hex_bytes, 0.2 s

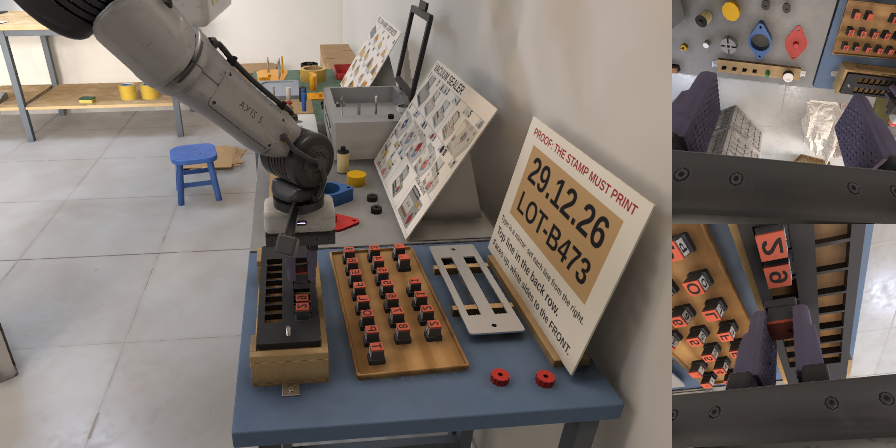R -52 432 668, 0 100 0, -100 0 -9, 17. L 135 64 1083, 0 100 0, 3 0 -100, 94. Base. Camera 546, 0 48 88, 100 0 0

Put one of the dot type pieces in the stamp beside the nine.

8148118AC800800800FFF800800800800800800000800800800
